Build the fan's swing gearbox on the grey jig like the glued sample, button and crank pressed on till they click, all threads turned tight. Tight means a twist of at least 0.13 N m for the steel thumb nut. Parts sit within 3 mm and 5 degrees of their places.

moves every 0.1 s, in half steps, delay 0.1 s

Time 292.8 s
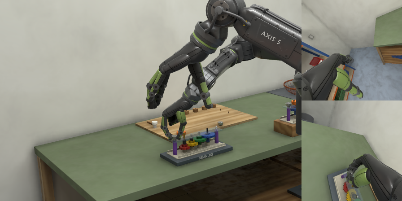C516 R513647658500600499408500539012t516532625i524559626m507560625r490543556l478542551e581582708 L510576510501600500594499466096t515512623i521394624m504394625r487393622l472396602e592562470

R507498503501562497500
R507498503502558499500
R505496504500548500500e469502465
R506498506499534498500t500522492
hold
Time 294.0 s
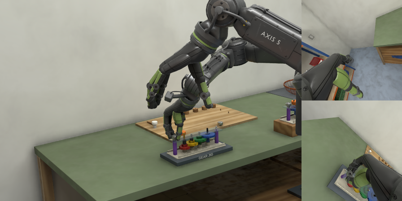C516 R513646658500600499441501581018t516528625i524561626m506562625r490543556l478542551e573584699 L510576511501600500594499466096t515512623i521394624m504394625r487393622l472396602e592562470

Rt499493499i500511499m500508500r500498504l500498504
R502498499500500500500t499496499i500508499r500497505l501497504
Rt499499500i499502500r500499506l501499505
Rt500501500
Rr500500504l500500502
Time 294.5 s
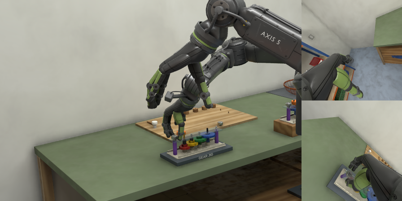C516 R513647658500600499441501581032t515523624i524570625m506569625r490541563l478539556e573584699 L510576510501600500594499466096t515512623i521394624m504394625r487393622l472396602e592562470

Rt500501500l500500502
R502498499r500500502
R502498499500486500500l501500502
R502498499500458500500r500500501
R504498500500434500500
R505498501500426500500l500500501e545488548
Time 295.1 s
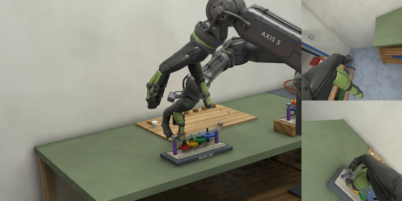C516 R513647658501600499426501567031t515524624i523570625m506569625r490541566l479539559e577583704 L510576510501600500594499466096t515512623i521394624m504394625r487393622l472396602e592562470

R504498502500426500500
R502498503499426503500
R504500502498426501500e543490537
R503498501500424500500
R503498501500424500500
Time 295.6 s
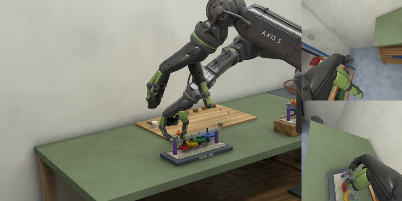C516 R513647658501600500400501503031t515523624i523570625m506569625r490540566l479539560e588580714 L510576511501600500594499466096t515512623i521394624m504394625r487393622l472396602e592562470

R504498502500426500500e518478510
R502498503500428500500
R499496503498432501500
R499496503498436501500
R501498502501434502500
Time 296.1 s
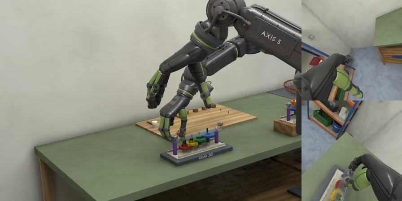C516 R513647658501600500422501437031t515523624i523570625m506569625r490540566l479539560e591578715 L510576510501600500594499466096t515512623i521394624m504394625r487393622l472396602e592562470

R503500501501430502500
R503498498498440501500
R502498496498454501500
R502498496500474500500
R503498498500490500500
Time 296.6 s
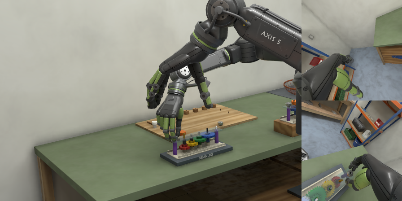C516 R513647658501600499458500409031t515524624i523570625m506569625r490540566l479539560e586586712 L510576511501600500594499466096t515512623i521394624m504394625r487393622l472396602e592562470

hold
hold
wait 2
R501498502
R502498503
hold
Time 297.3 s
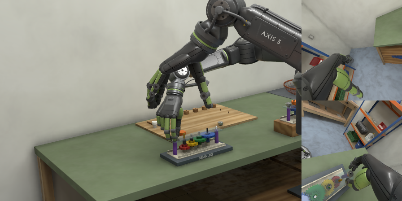C516 R513647658501600499460500408031t515524624i523570625m506569625r490540566l479539560e586586712 L510576510501600500594499466096t515512623i521394624m504394625r487393622l472396602e592562470

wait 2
R500500500t500504500i500496500m500495500
R497500499
R497500499501502502500t500504500m500495500
Rt500504500i500496500m500495500
R503498501500504500500m500495500
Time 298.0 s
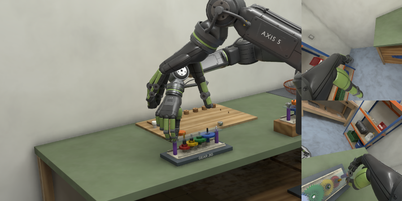C516 R512647658500600500459500409022t515527624i523566625m506564625r490540566l479539560e586586712 L510576510501600500594499466096t515512623i521394624m504394625r487393622l472396602e592562470

R504498502500508500500t500504500i500496500m500495500
R504498502500512500500t500501500i500496500m500495500
R503498501498518501500t500499500i500496500m500495500
R503498501500526500500t500501500i501500500m500499500
R504498502500534500500t501511497i500497499m500497498r500500499l500500499e511474510
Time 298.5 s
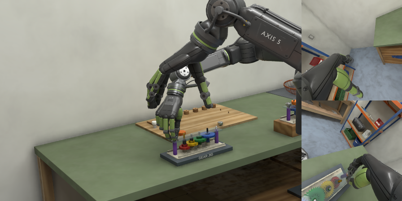C516 R512647658501600500446500416016t515528624i524561625m507558626r490540566l479539560e588585713 L510576510501600500594499466096t515512623i521394624m504394625r487393622l472396602e592562470

R505498504500544500500t502521494i499494498m499493496r500500497l501500497
R505498504500550500500t502518494
R504498502500552500500t503516495i498492497m499491496r500500497
R504498502498552501500t503516495i498491497m500490496r500500497l501500498
R503498501498552501500l501500498
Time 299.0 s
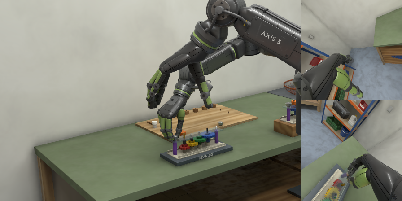C516 R513647658501600500418501443012t514533624i524562625m506559625r490540563l479539557e590576715 L510576510501600500594499466096t515512623i521394624m504394625r487393622l472396602e592562470

R503498501500552500500r500500497l500500498
R503498501500548500500t504519494i498490497m499489495r500500497l500500498
R503498501500540500500t504522492i498489496m499488494l500500498
R501496502498524501500r500501497l500501498
Rl500501498
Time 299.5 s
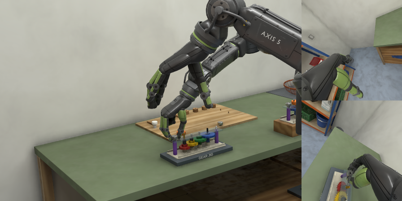C516 R513647658500600500402500482012t514532624i523561625m507558625r490540558l479540553e589576715 L510576510501600500594499466096t515512623i521394624m504394625r487393622l472396602e592562470

hold
hold
Rr499501499l500501499
hold
R502494499
Rr500502499
R502494499500500500500
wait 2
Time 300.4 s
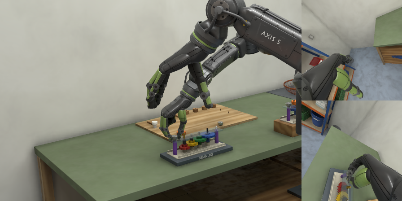C516 R513647658500600500402500482012t514532624i523561625m507558625r490543556l478541551e589576714 L510576511501600500594499466096t515512623i521394624m504394625r487393622l472396602e592562470

R503496498500516500500
R503496498500534500500e488500491
R505494497498552501500t505523491 Le500498500
R506494499498564501500
R503494498500560500500
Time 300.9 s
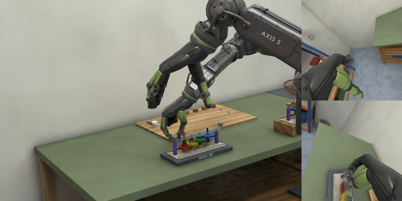C516 R513647658500600499401500517012t514533624i523561625m507558625r490543556l478541551e585577711 L510576511501600500594499466096t515512623i521394624m504394625r487393622l472396602e592562470

R502494499500544500500
R502494499500524500500
hold
Rt507522492m498487494
hold
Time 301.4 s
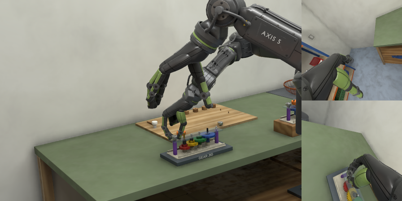C516 R513647658501600500407501537012t514532624i523561625m507558625r490543556l478541551e582579708 L510576511501600500594499466096t515512623i521394624m504394625r487393622l472396602e592562470

R500494500500504500500
R502494499500516500500
R502494499498532501500
R503496498498552501500m500490494e468500466
R502494496500564500500
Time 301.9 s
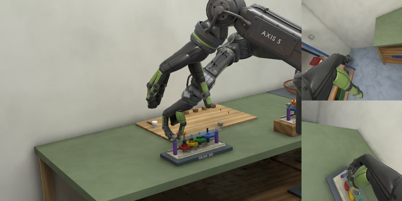C516 R513647658501600499418501557010t515533624i523561625m505555624r490543556l478541551e578579705 L510576511501600500594499466096t515512623i521394624m504394625r487393622l472396602e592562470

R501494497500560500500
R500494500500544500500t505522492i498488496m501492496
R500494500500524500500
hold
hold
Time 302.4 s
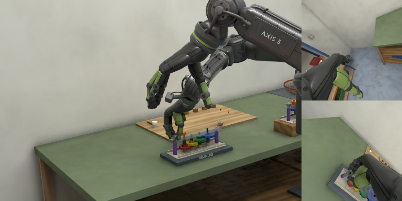C516 R513647658501600500441501580010t513533624i524561625m506556625r490543556l478541551e572581698 L510576511501600500594499466096t515512623i521394624m504394625r487393622l472396602e592562470

Rt508522492i498489496m499490495
Rt506517494i499492497m499492496
Rt502506499i499497499m500497499
Rt500499500i500501500m501501500
Rt500497500i499503500m501503500
Rt501495500i500505500m500505500
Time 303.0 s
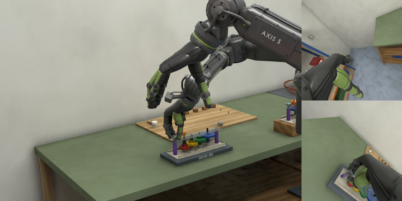C516 R513647658501600500441501581015t512531624i524562625m506559625r490543556l478541551e572581698 L510576511501600500594499466096t515512623i521394624m504394625r487393622l472396602e592562470

Rt502491500i500510500m500512500r500498504l500500503
Rt503492500i500506500m500513499l500499503
Rt502496500m500509500r500498507l501498506
Rt501500500m500502500r500500504l500499504
Rr500500502l500500503
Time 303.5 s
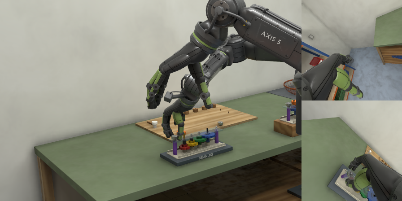C516 R513646658501600500441501580033t515523624i524570625m506572625r490541562l478540556e572581698 L510576510501600500594499466096t515512623i521394624m504394625r487393622l472396602e592562470

Rm500498500r500500502l500500502
Rr500500502
R501498502500496500500
R503498501500470500500r500500502l501500501
R504498500501440502500e532486537
R504498500501426502500
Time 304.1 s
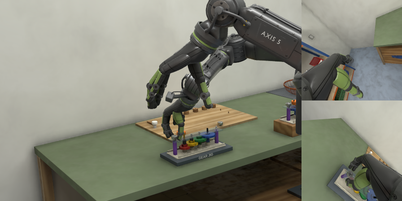C516 R513646658501600500429501571031t515524624i524570625m506570625r490541565l479540559e576579702 L510576510501600500594499466096t515512623i521394624m504394625r487393622l472396602e592561470

R505498501500424500500r500499501l500499501
R504498502500426500500
R501498502498426501500e543486537
R501498502498424501500
R504498502500424500500
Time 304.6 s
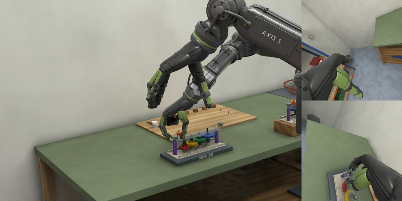C516 R513647658501600500400501508031t515524624i524570625m506570625r490540566l478539560e587576713 L510576511501600500594499466096t515512623i521394624m504394625r487393622l472396602e592561470

R504498502500430500500
R504498502500434500500e510478505
R501496502500438500500
R499496503498440501500
R501498502498440501500e498536501
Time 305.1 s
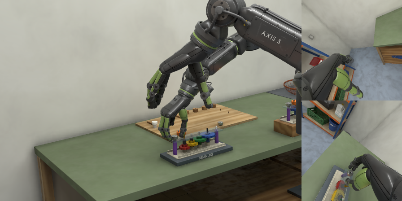C516 R513646658501600500415501448031t515524624i524570625m506570625r490540566l478539560e590574715 L510576510501600500594499466096t515512623i521394624m504394625r487393622l472396602e592562470

R501500502501436502500e497560499
R504500502501430502500
R505498501500426500500
R502496499500424500500
R502500499500424500500
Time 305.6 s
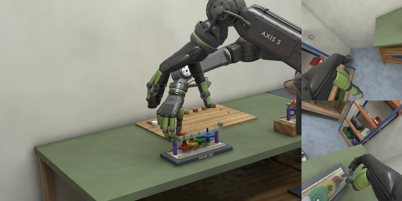C516 R513646658501600500461500408031t515524624i524570625m506570625r490540566l478539560e585587711 L510576511501600500594499466096t515512623i521394624m504394625r487393622l472396602e592562470

R502500499500424500500
R503498501501424502500e445506444
R503498501501424502500
R503498501500438500500
R505498497502454499500
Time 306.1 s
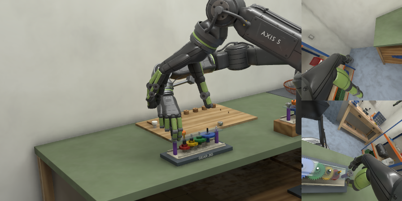C516 R513646658500600499529499404031t515524624i524570625m506570625r490540566l478539560e572589697 L510576510501600500594499466096t515512623i521394624m504394625r487393622l472396602e592562470

R504498500502476499500
R503498501500492500500
hold
R504498502501500502500
hold
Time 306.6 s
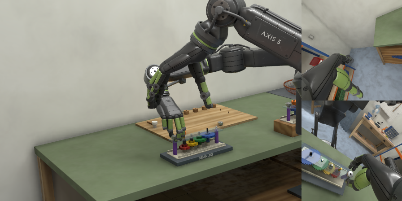C516 R513646658501600499544499410031t515524624i524570625m506570625r490540566l478539560e570589694 L510576511501600500594499466096t515512623i521394624m504394625r487393622l472396602e592562470

hold
hold
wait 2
R503500501
hold
hold
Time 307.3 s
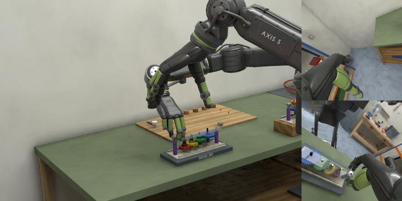C516 R513647658500600500544500410031t515524624i524570625m506570625r490540566l478539560e570589694 L510576510501600500594499466096t515512623i521394624m504394625r487393622l472396602e592562470

hold
Rt500504500i500496500m500496500
hold
R500498500500502500500t500504500i500496500m500496500
Rt500504500i500496500m500496500
R503498501500504500500i500496500m500496500
R504498502500508500500t500503500i500496500m500496500
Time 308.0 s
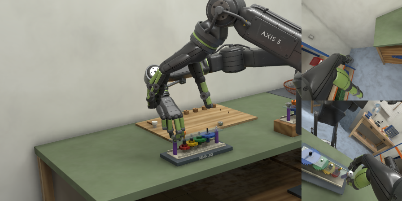C516 R513647657500600500543500410021t515528624i524564625m506565625r490540566l478539560e570589694 L510576510501600500594499466096t515512623i521394624m504394625r487393622l472396602e592562470

R504498502500512500500t500499500i500496500m500496500e506494510
R503498501500518500500i500496500m500496500
R503496501500526500500i500496500m500500501
R504498502498536501500m500501500
R502498503498552501500t501509498i499497499m500496498r500500499l501501499
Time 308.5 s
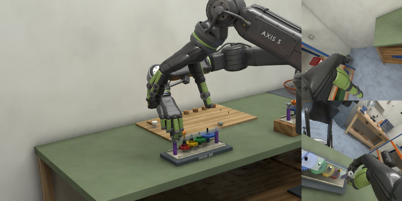C516 R513647657501600500527500404017t515528624i524559625m506561626r490540566l478539560e574589700 L510576510501600500594499466096t515512623i521394624m504394625r487393622l472396602e592561470

R501498506500566500500t502516496i499494498m500493497r500500497l501500497e544494550
R501498506500574500500t501511497i499496498m500495498
R502496503499576503500t502510498i499494498m499494498r500500497l501500497
R500498504499574503500t503511497i498493497m499491496r500500497l501500497e545478540
R499498505500574500500t503513496m499489495
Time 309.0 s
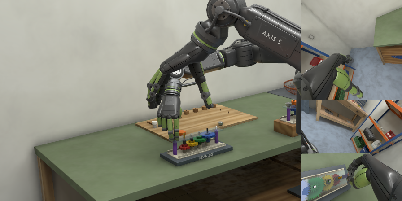C516 R514647658501600500459500409013t513532624i524558625m506563626r490540562l479539556e587586712 L511576510501600500594499466096t515512623i521394624m504394625r487393622l472396602e592562470

R499498505500572500500t504515495i498493497m499487494r500500497l500500498
R500498504501568502500t505518494i498492497m499486494r500500497l500500498e515456514
R499496505501558502500l500500498
R498496504501546502500r500501497l500501498
R496496505501530502500t508518494
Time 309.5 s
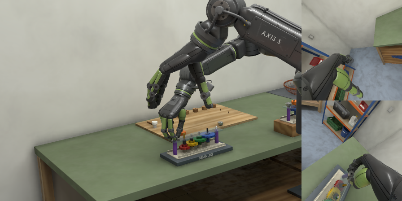C516 R514647657501600500419501442011t511533623i524556624m506562625r490540559l479539553e590577715 L510576510501600500594499466096t515512623i521394624m504394625r487393622l472396602e592561470

hold
Rt511519494m499486494r499501499l500501499
hold
hold
R499496505501512502500r500502499l500501499e495490496
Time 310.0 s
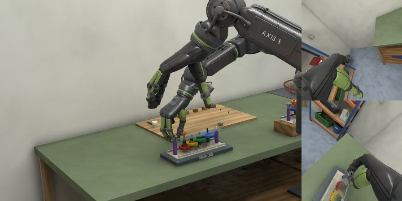C516 R513647657501600499414500449011t511532624i523556624m505561625r490541557l478541551e590577715 L510576510501600500594499466096t515512623i521394624m504394625r487393622l472396602e592561470

R500496507500528500500
R500498507502544499500
R501498506502554499500
R500496504501562502500
R500496504501564502500
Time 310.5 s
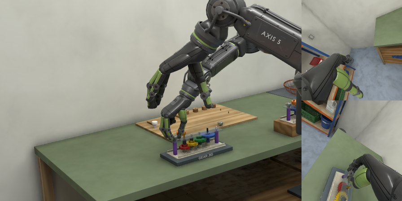C516 R513647657501600499402501480011t513533624i524557624m505561625r490543556l478542551e589577714 L510576510501600500594499466096t515512623i521394624m504394625r487393622l472396602e592562470

R500496504500556500500e474504481
R500496507500546500500t511519493i498492497
R500496507501530502500
hold
R501496506502506499500
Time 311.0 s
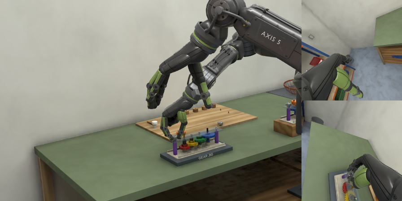C516 R513647657500600499402500519011t512532624i524557624m505561625r490543556l478542551e585578711 L510576510501600500594499466096t515512623i521394624m504394625r487393622l472396602e592562470

hold
hold
R501498506500516500500
R501498506500534500500t512520493m500487493
R501498506500550500500
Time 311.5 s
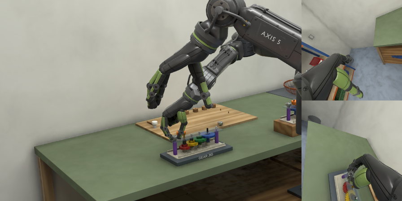C516 R513647657500600499404500527011t512532624i524557624m505561626r490543556l478542551e582579709 L510576510501600500594499466096t515512623i521394624m504394625r487393622l472396602e592562470

R504498507501558497500t508520493i498491497m500483492e463502466
R505498509501562497500t501518494i498493498e460498461
R511496510502562499500t495510496m499481491
R511496510502554499500t494513495i499495498m499486495
R514500508501542497500
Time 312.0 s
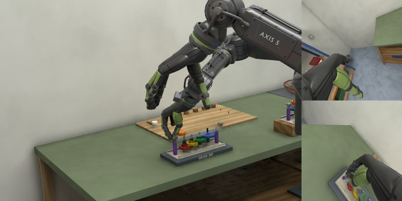C516 R511646657499600500429499571000t524545620i523552624m504559625r490543556l478542551e574580700 L510576510501600500594499466096t515512623i521394624m504394625r487393622l472396602e592562470

R515500505500524496500i499495498
hold
Rt493510496i498494498m500486494
R513502506502502496500
Rt493511496
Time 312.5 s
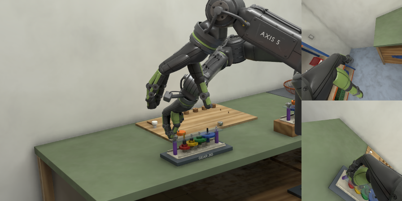C516 R511646657499600499440500580000t524545620i523551624m505559626r490543556l478542551e572581698 L510576510501600500594499466096t515512623i521394624m504394625r487393622l472396602e592562470

R515502505
Rt494509497i499493497
Rt493501499i500498498m500492496r500499502l500499501
Rt490487503i501508500m501504498r500499504l501499503
Rt489477504i501515500m501512499r500497507l501498507
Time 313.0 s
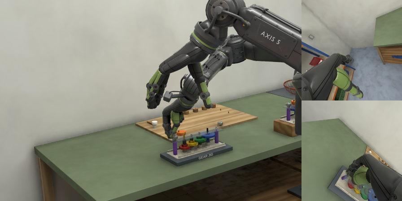C516 R512646658499600500441499581000t527547620i524557625m505559625r490542558l478541552e572581698 L510576511501600500594499466096t515512623i521394624m504394625r487393622l472396602e592562470

Rt488475505i501514501m501513500r500498508l501499505
Rt486472505i500510501l500499503
Rt485477502m500503500r500501503l500500502
Rt495493500r500500502
Rt501502500r500500501l500500502
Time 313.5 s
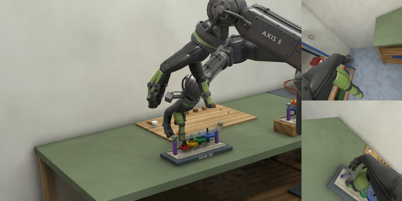C516 R513647658500600500441500581039t512517624i524570626m506571625r490540566l478539558e572581698 L511576511501600500594499466096t515512623i521394624m504394625r487393622l472396602e592562470

Rt503506500
hold
Rl501500501
Rt501501500
hold
hold
